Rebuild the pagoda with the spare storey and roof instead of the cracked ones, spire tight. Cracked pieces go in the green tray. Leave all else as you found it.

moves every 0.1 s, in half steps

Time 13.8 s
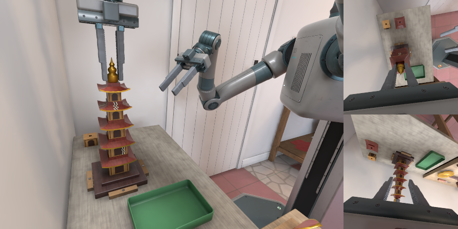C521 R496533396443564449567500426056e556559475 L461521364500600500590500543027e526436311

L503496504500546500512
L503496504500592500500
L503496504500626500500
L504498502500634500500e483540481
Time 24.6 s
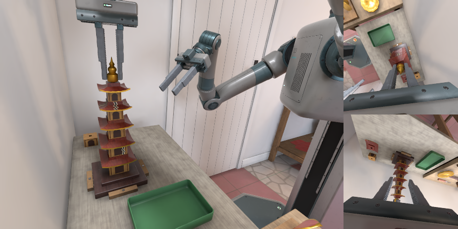C521 R497533396443564449567500426056e556559475 L461520364500600500406500465026e522446305

L504496502499366502500
L505496503499366502500
L505496503500366500500
L504496502500366500500e505478522
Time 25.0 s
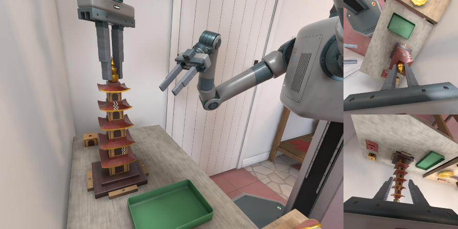C521 R497533396443564449567500426056e556559475 L461520364500600500462500408026e525440308

L504496502500366500500
L504496502500366500500e501484521
L505496503500366500500e498492514
L505496503500366500500e496500509
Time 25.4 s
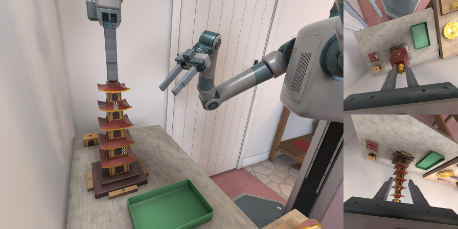C521 R497533396443564449567500426056e556558475 L461520364500600500542500409026e526437310

L504496502500366500500e495504506
L504496502500366500500e495504506
L504496502500366500500e494506504
L505496503500368500500e494504504
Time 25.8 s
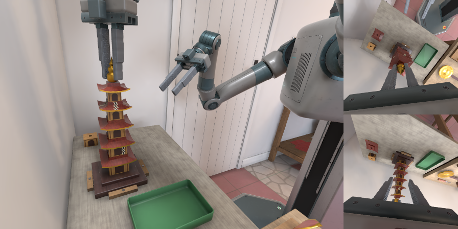C521 R497533396443564449567500426056e556559475 L461520364500600500595500469026e526436310

L505496503500368500500e494506504
L505496503500368500500e496504505
L504496502500398500500
L504496502500442500500e495504506
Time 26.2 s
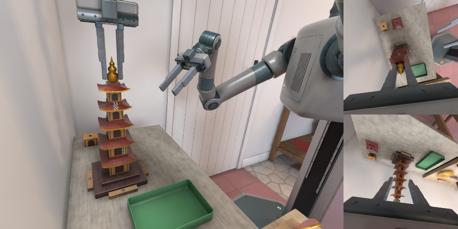C521 R497533396443564449567500426056e556559475 L461520364500600500592500538026e526436311

hold
hold
hold
L503496504500546500513
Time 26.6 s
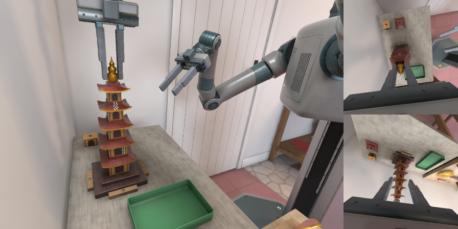C521 R497533396443564449567500426056e556559475 L461520364500600500591500541026e526436311

L503496504500592500500
L504496502500624500500
L504500500500632500500
L503500499500634500500e483538485
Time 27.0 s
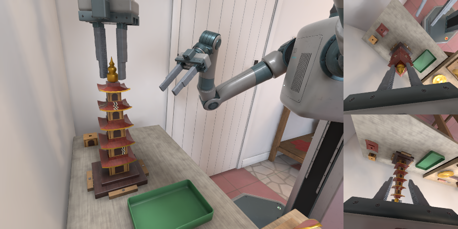C521 R497533396443564449567500426056e556558475 L461520364500600500596500471039e525440308

L502498501500634500500
L502498501500634500500
L503498504500634500500e484534492
L504498502497634501500
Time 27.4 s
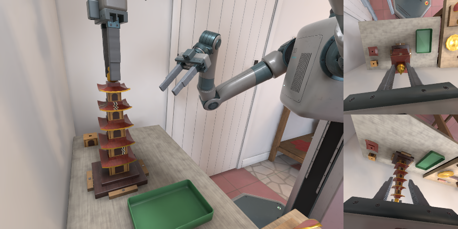C521 R497533396443564449567500426056e556558475 L461520364500600500543500410039e523446305

L504498502498632499500
L504496502500632500500
L504498502500634500500e487532496
L502498501500634500500
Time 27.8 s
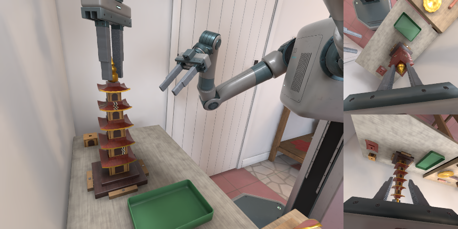C521 R497533396443564449567500426056e556559475 L461520364500600500464500407039e521450303

L502498501500634500500
L502496501500634500500
L504496502500634500500e489524499
L504498502499634502500
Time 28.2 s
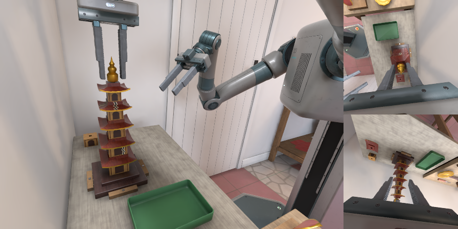C521 R497533396443564449567500426056e556559475 L461520364500600500407500463039e520454302

L502498501499626502500
L504498502500588500500
L504498502498538499461
L504496502500468500500e501482512
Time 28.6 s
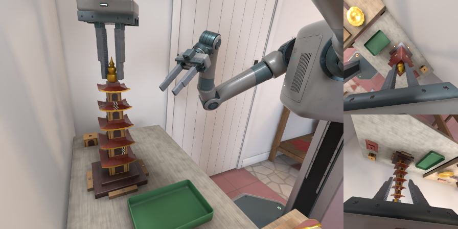C521 R497533396443564449567500426056e556559475 L461520364500600500400500508026e519456302

L504496502499414502500
L504496502499380502500
L504496502500368500500
L504496502500366500500
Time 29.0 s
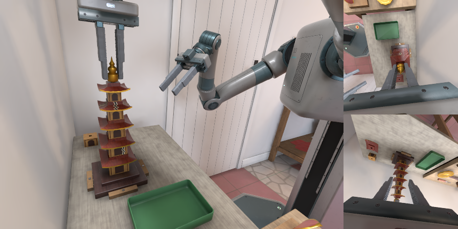C521 R497533396443564449567500426056e556559475 L461520364500600500419500442026e521451303

L504496502500366500500e506480512
L505496503500366500500
L505496503500366500500e501486512
L505496503500370500500e499490511
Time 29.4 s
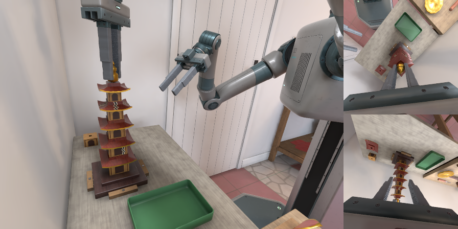C521 R497533396443564449567500426056e556558475 L461520364500600500487500401026e522447305

L505496503500374500500
L504496502500374500500
L504496502500370500500
L505496503500368500500e506478520
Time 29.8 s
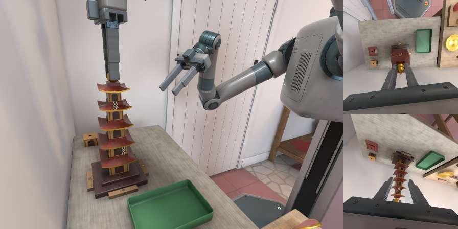C521 R497533396443564449567500426056e556558475 L461520364500600500561500421026e523443306

L505494504499366502500
L505494504499366502500
L503492504500366500500
L505492504502368501500e503484517
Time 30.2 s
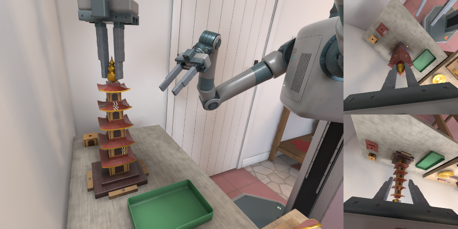C521 R497533396443564449567500426056e556559475 L461519364500600499600500491026e526437310

L503492504502370501500e499496506
L504494502502404501500e496502503
L504496502500448500500
hold
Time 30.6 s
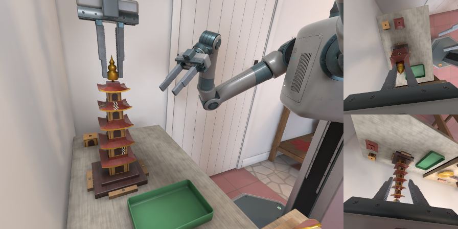C521 R497533396443564449567500426056e556559475 L461519364500600500591500542026e526436311

L503496504499496502500
hold
hold
L504478502
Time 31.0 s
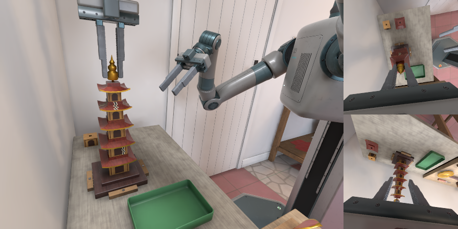C521 R497533396443564449567500426056e556559475 L461519364500600499591501542026e526436311

R500496500 L504456500e500498500
R491486487500504500500 L511426487500502500500
R475474468500510500500 L517410468500504500500
R458460444500518500500 L529410436500508500500
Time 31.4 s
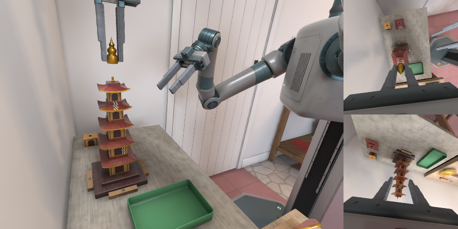C521 R493531393442565451565500424056e554556473 L462506361499600500591501541026e529433309

R443452428500522500500e449430444 L540426408500510500500
R436448420499524502500e443408457 L548454387500512500500
R433452423499524502500e447402463 L551480380499514497500
R432458429499520502500e456410459 L552502378499516497500
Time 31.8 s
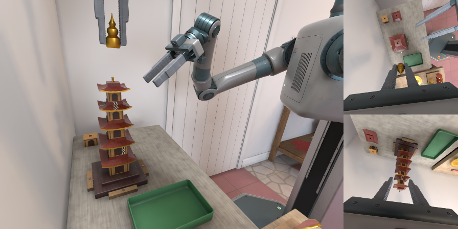C521 R482523379435565460553500415056e544542463 L470499341499600500594500534026e539432293

R431466436499518502500e463414462 L550518382498516499500
R432476443499514502500e473428460 L548530387498514499500
R434484448499512502500 L544532399498512499500
R437494456 L536530422498510499500
